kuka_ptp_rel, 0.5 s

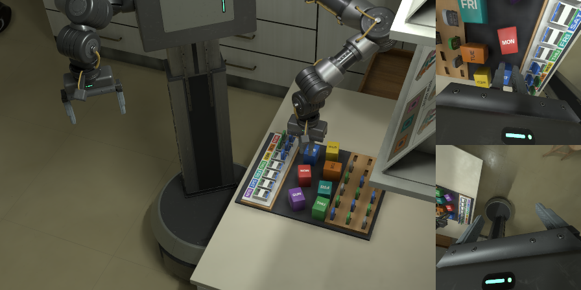R joints 141 27 -135 87 -78 45 136, 542 -326 521, 0 0 -100, 0 -100 0, 110. L joints 82 36 -114 113 -66 -17 129, 424 248 101, -1 0 -100, -59 -81 0, 16. Torso joints 876. Base. Camera 1781 -226 1606, -69 10 -71, 22 97 -7

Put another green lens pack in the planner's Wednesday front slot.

L: PTP_REL {A1 1.88, A2 5.70, A3 -0.66, A4 -15.18, A5 3.35, A6 8.62, A7 -19.61}
